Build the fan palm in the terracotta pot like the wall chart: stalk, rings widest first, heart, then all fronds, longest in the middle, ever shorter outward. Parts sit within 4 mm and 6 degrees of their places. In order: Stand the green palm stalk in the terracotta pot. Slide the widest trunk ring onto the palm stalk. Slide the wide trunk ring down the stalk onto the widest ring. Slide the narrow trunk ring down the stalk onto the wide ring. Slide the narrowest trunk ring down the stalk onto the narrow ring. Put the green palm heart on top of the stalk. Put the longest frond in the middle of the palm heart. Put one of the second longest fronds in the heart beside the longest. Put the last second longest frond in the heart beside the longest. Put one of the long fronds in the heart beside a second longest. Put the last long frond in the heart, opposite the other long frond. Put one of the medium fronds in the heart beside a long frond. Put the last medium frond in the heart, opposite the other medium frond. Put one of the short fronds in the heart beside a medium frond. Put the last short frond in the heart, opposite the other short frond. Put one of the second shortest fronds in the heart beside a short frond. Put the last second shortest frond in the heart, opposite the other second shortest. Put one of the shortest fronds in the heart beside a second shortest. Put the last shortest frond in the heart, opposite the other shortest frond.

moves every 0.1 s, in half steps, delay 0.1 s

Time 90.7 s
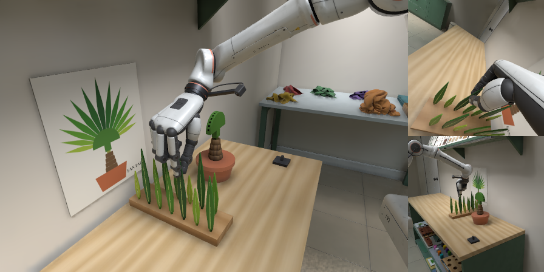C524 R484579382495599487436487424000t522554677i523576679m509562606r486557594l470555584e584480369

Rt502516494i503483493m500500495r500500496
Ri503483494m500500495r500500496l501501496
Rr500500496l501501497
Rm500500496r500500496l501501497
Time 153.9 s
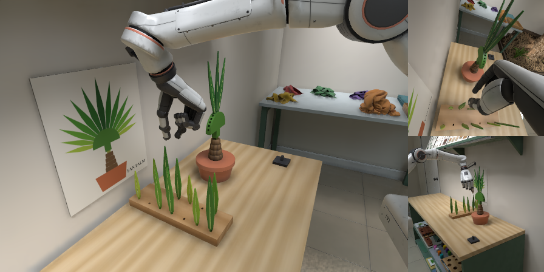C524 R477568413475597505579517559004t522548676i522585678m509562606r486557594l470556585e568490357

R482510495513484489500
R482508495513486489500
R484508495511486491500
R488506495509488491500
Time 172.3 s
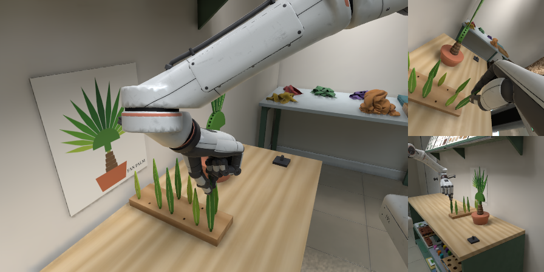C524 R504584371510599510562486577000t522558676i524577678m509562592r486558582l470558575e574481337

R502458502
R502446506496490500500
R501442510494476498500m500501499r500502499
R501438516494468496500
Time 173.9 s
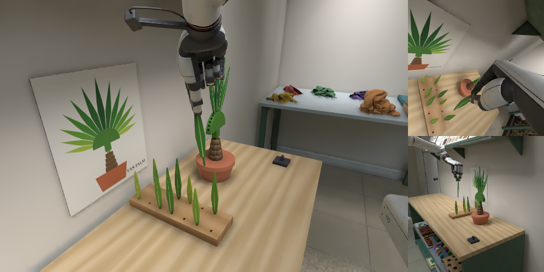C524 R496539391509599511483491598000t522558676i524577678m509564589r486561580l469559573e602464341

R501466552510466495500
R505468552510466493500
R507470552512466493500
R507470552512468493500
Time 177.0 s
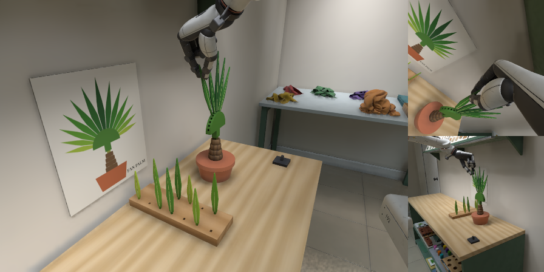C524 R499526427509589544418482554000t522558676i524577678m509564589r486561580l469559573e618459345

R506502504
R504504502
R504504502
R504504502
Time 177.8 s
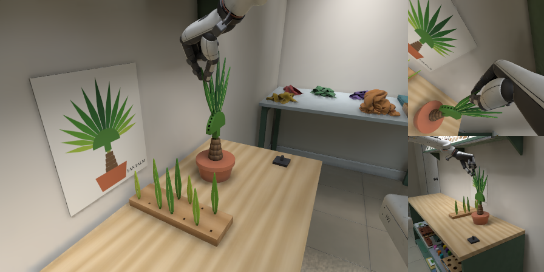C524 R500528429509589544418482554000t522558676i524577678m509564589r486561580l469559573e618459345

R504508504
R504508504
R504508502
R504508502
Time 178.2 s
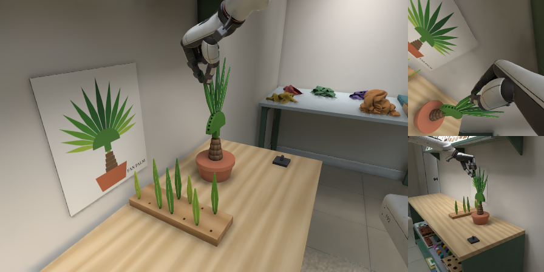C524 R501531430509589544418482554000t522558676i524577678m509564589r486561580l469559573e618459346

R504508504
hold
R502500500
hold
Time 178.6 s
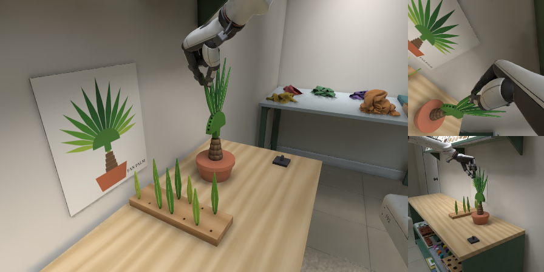C524 R501532430509589544418482554000t522558676i524577678m509564589r486561580l469559573e617459346

hold
Rt503514495i502485494
Rt501506498i500494498
Rt500499500i500501500
Rt500499500i500501500
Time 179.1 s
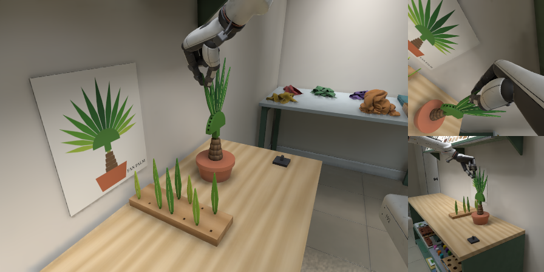C524 R501532430509589544418482554000t522557676i524577678m509564589r486561580l469559573e617459346

Rt500498500i500502500
Rt500498500i500502500
Rt500496500i500504500m500500501r500500501l500500501
Rt500495500i499504500m500501505r500500504l501498505
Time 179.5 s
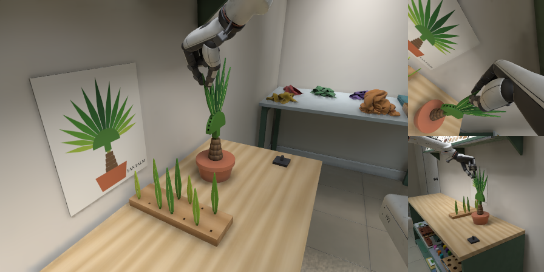C524 R501532430509589544418482554000t522555677i524580679m509564589r486561580l469559573e617459346

Rm500498509r500496508l500498504
Rm500498511r500498505l501497508
Rr500496506
R502478498t500498500i500502500r500498505l501499506
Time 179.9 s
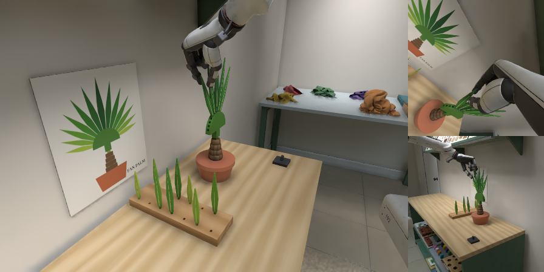C524 R501532430509589544418482554002t522550677i523584679m509563598r486558587l469556578e617459346

R500454496m499500503
R497442490500504502500r500500503
R497446488498508502500i499500500m500500502r500501502
R493464482494518504500m500499502r500501502
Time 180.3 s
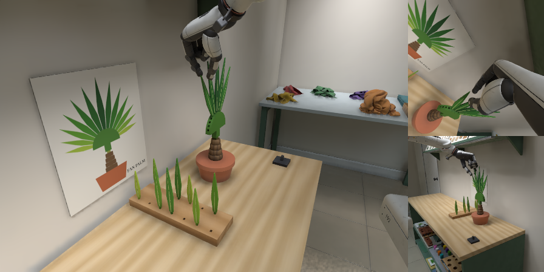C524 R500525429509589544418481554004t521548677i523585679m509562604r486556592l470555584e618459345

R487484477493528508500l500500501
R480502473493534510500
R478510475493536510500
R478520475493536508500
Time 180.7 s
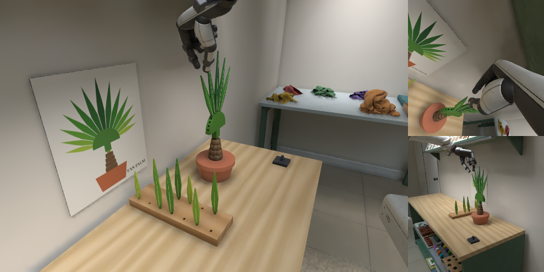C524 R498520424511592537431480570004t521548677i522585679m509561605r486557594l469555585e614460345

R478528475495536508500
R479536477495536508500
R481540479495536508500
R481546479497538508500
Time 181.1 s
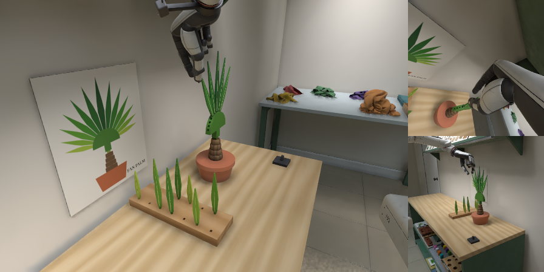C524 R493526418513595529454480587003t521548677i522585679m509561606r486557594l469555585e603463346

R483548479499538508500
R483552479499536510500
R485552481499536510500
R485554481499536508500
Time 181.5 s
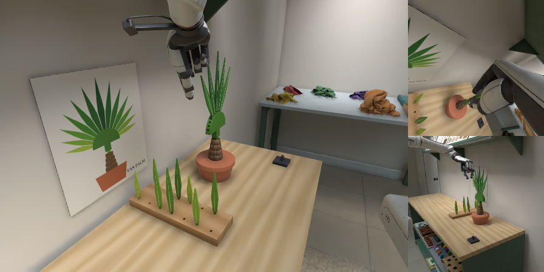C524 R488537413513596523482480596003t521548677i522585679m509561606r486557594l469555585e591469347

R487556483499536508500
R489558483501536510500
R489558481501536510500
R489558481501536510500
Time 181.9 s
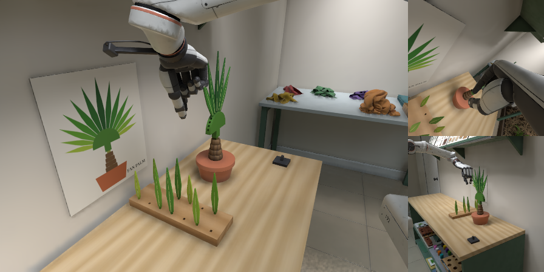C524 R485549409511598519511480597003t521548677i522585679m509561606r486557594l469555585e580477347

R491558483501536510500
R493558482501536510500
R493558482503536510500
R493556482503534510500
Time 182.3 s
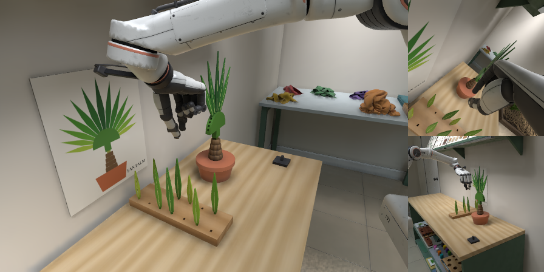C524 R483561405509598517536481591003t521548677i522585679m509561606r486557594l469555585e569487348

R493552482502530508500
R497540488500524506500
R500528492500518506500
R502514496
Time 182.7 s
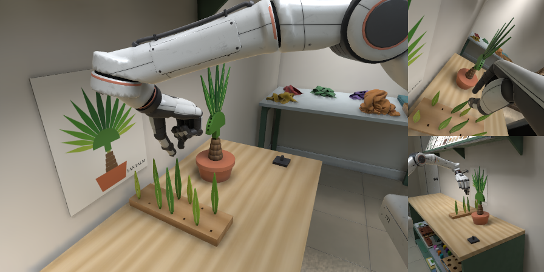C524 R480573401506598518559482579003t521548677i522585679m509561606r486557594l469555585e561497348

hold
hold
hold
hold
R502518504500502500500
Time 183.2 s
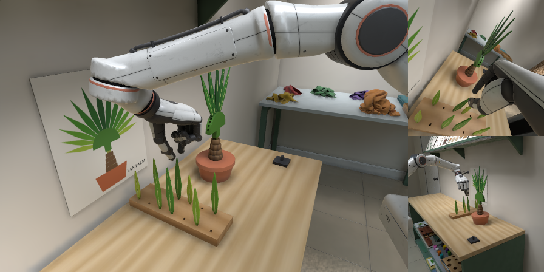C524 R480576400505598518564483575003t521548677i522585679m509561606r486557594l469555585e560499348

R502538506
R502552506
R502552504t500502500i501496500
R502542502t500505500i501494500
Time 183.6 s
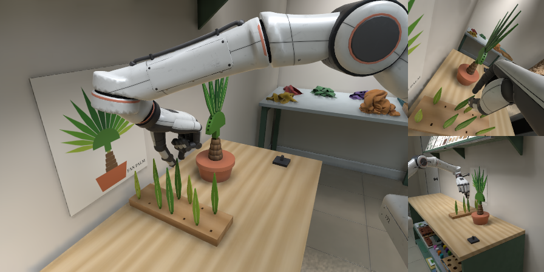C524 R480581401506598518564483575003t521548677i522585679m509561606r486557594l469555585e558502349

R502526502i501493500
R502512500t500504500i501493500
Rt500504500i501494500
Rt499504500i500496499
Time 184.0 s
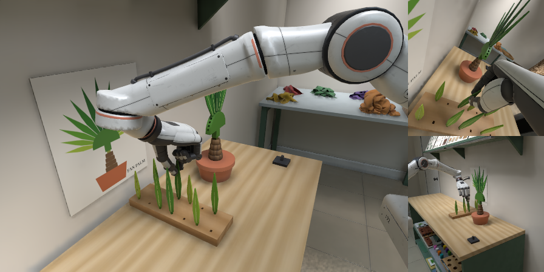C524 R480590401506598518564483575000t522553677i523578679m509561606r486557594l469555585e557504349

Rt500503499i500494498
Rt501510496i501489496m500500496r500500497l501500497
Rt502517493i503485494m500499495r500500496l501501496
Rt502520493i503485494r500500496
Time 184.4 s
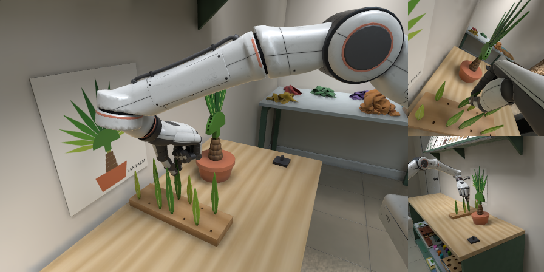C524 R480590402505598518564483575000t521552677i524573678m509561605r486557593l470555584e557504349

Ri502487495m500500495r500500496l501501496
Rt502519494m501500495r500500496
Rr500500496l501501497
Rm500500496r500501496l500501497
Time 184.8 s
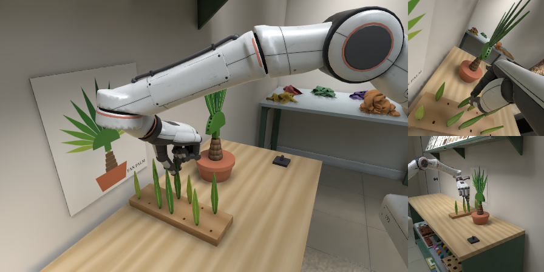C524 R480590402505598517564483575000t521552677i524571678m509561599r486557588l470557580e557504349

Rm500500496r500501496l500501497
hold
Ri502488495m500501497r499501497l500501497
R504496500
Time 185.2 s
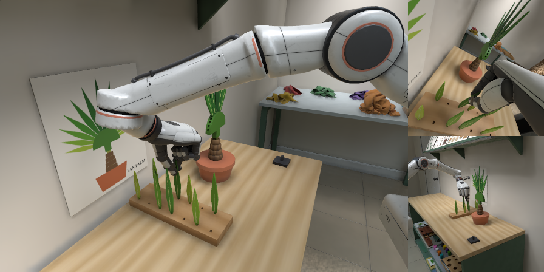C524 R480590402505598517564483575000t521552677i524571678m509561593r486558583l470558576e557504349

R504480500m500502498r499502498l500501498
R502458498498498500500
R504432498492494506500m500502498r500502498
R510420501485488511500
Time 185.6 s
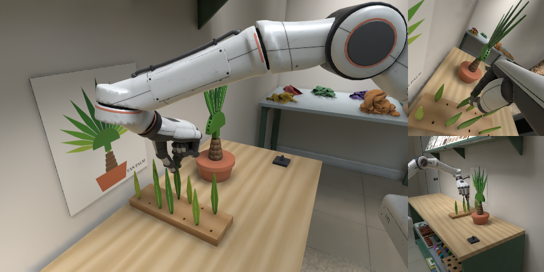C524 R480586401505598517564484575000t521552677i524571677m509563590r486559581l469559573e558502349

R520410501477484513500
R532408500473482516500
R546408505473480516500
R559416508475478514500
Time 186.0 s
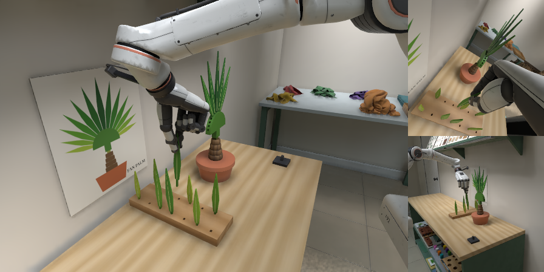C524 R483568400494600501556502583000t521551677i524570677m509564589r486560580l469559573e572484350

R571424520477476511500
R582432533477474511500
R583444547479474511500
R578454555483476511500t503521493i502490496r499501499
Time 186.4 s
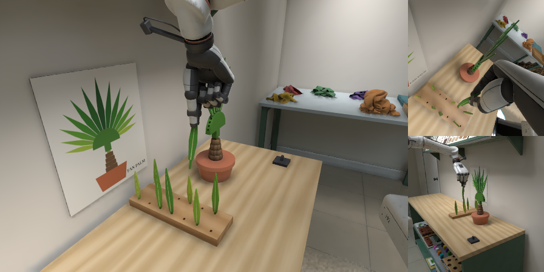C524 R497551403486597481538523590000t521551677i524570677m509564589r486560580l469559573e595468351

R572464560487476509500
R566470564489476509500
R560476564491478511500
R556480565493478510500
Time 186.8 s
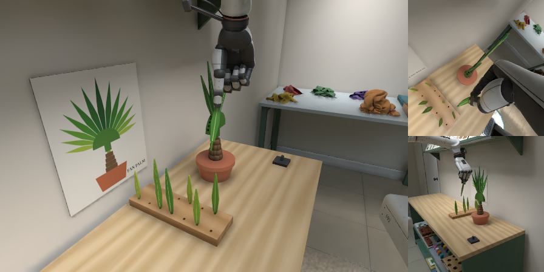C524 R512543416484593466518536591000t522552677i524571678m509564589r485561579l469559573e609462353

R550484563495480510500
R548486563497480512500
R546488563499480514500
R542488563499482514500
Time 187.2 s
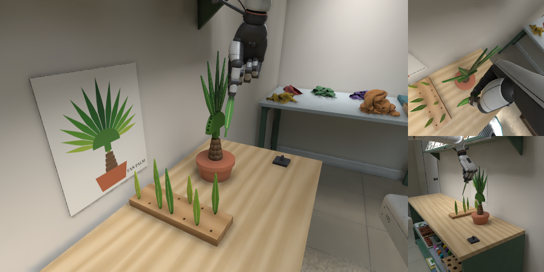C524 R523539430483589458499542591000t522552677i524571678m509564589r485561579l469559573e615461356

R538490562499482514500
R536492562501482514500
R534492560503482516500
R530492560503482518500
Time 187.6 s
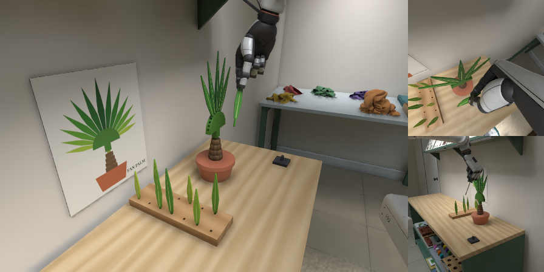C524 R531537444480587454481542589000t522552677i524571678m509564589r485561579l469559573e617462362

R526494561503480518500
R520496559505480520500
R512496557507480520500
R507496556507480522500
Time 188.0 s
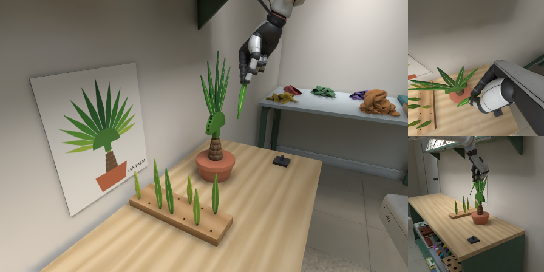C524 R535536455477585452464538585000t522552677i524571678m509564589r485561579l469559573e617465370

R501498554507480524500
R495498550508480526500
R491496549510480527500
R487496545510480527500
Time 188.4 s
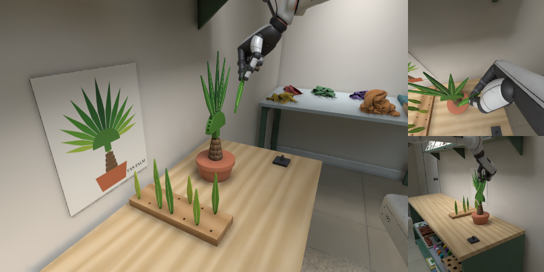C524 R535535468471583452445527579000t522552677i524571678m509564589r485561579l469559573e617471381

R484494539510480527500
R482494531510480527500t504522492i501491496
R483498517505486524500
R484504503503492518500
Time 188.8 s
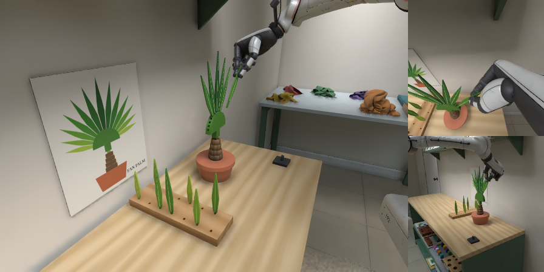C524 R531534479462579453427506569000t522552677i524571678m509564589r485561579l469559573e616478392

R485514489503496510500
R489520481
R495514484
hold
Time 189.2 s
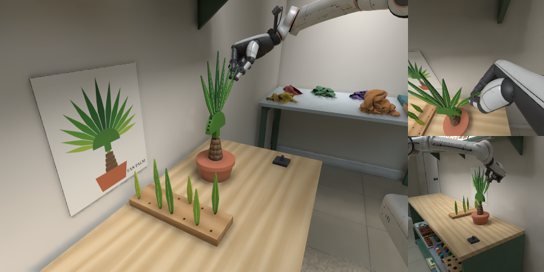C524 R527537478458577452424499565000t522552677i524571678m509564589r485561579l469559573e616480394

R502498498
hold
hold
hold
hold
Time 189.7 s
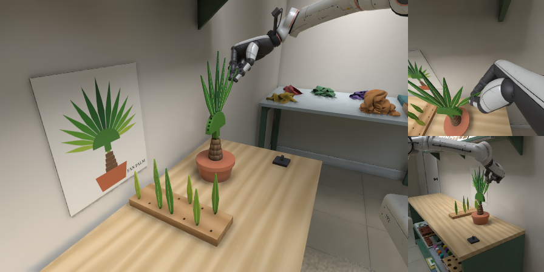C524 R527538478458577452425499566000t522552677i524571678m509564589r485561579l469559573e616479393

hold
hold
R500498494
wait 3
R498494496498496498500
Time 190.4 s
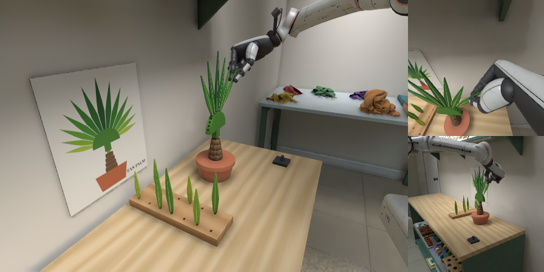C524 R527538478458577452425499566000t522552677i524571678m509564589r485561579l469559573e616479393

R496494494498494494500
R496494494498494492500
R496494494
R498496496500498498500
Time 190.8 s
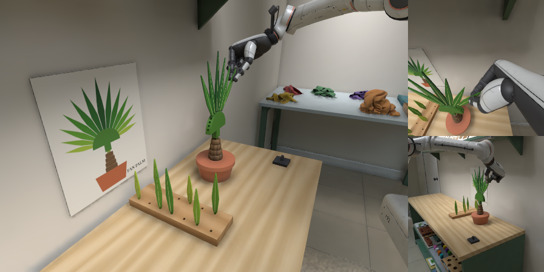C524 R526537477463578450422503563000t522552677i524571678m509564589r485561579l469559573e614481395

hold
hold
hold
R502500496
R502502496
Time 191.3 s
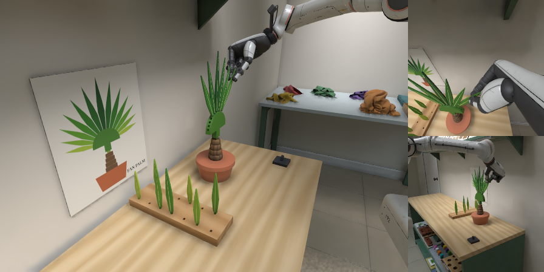C524 R526537477463578449422504562000t522552677i524571678m509564589r485561579l469559573e614482395

R500502494
R500502494
R500502494
R500502494
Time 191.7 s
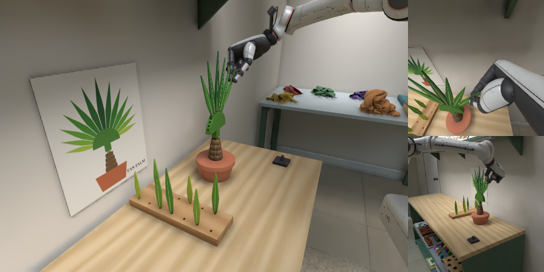C524 R526538476463578449422504562000t522552677i524571678m509564589r485561579l469559573e614481395

R498502492
R498502492
R498504492
R498506492
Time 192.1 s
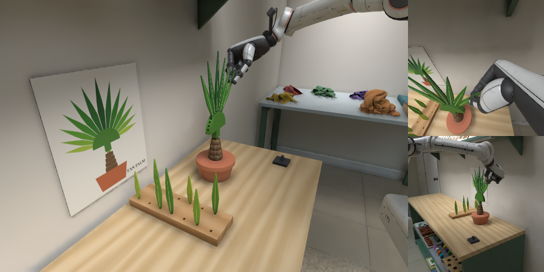C524 R525539476463578449422504562000t522552677i524571678m509564589r485561579l469559573e614481395

R497506490
R497506490
R498506492
R498506492
